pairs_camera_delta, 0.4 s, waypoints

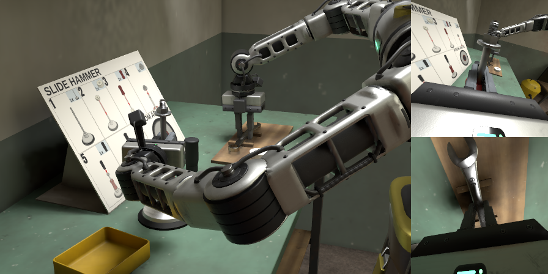R 112 -8 1542, 7 94 34, 93 6 -35, 19. L -80 3 1103, 16 -33 93, 99 5 -15, 12. Base. Camera 546, -1 -94 -34

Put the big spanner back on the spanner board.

R: position x=-1 y=+3 z=+1 rotation rx=+0.0 ry=-0.1 rz=-0.2 grip=+26 | L: position x=+0 y=+13 z=+3 rotation rx=-1.3 ry=-0.1 rz=+0.0 grip=-11 | base forward=+0 left=+0 turn_left=+0.0
